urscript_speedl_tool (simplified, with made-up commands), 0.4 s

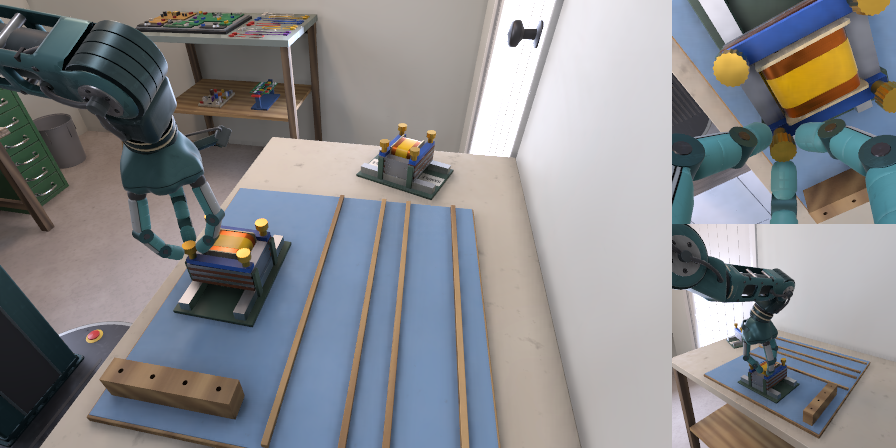R -210 353 391, 5 99 -13, 35 -14 -92, 20, tips 0 -18 152, 15 9 152, -16 9 152. Base. Camera 455, -2 64 77, 100 3 0

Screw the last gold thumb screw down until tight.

speedl(in_tool([0.000, 0.000, 0.002, 0.00, 0.00, 0.00]), a=5)
rq_move(254)
set_thumb([0.000, 0.027, -0.013])
set_index([-0.034, -0.020, -0.021])
set_middle([0.033, -0.019, -0.020])
set_base([0.000, 0.000, 0.000])
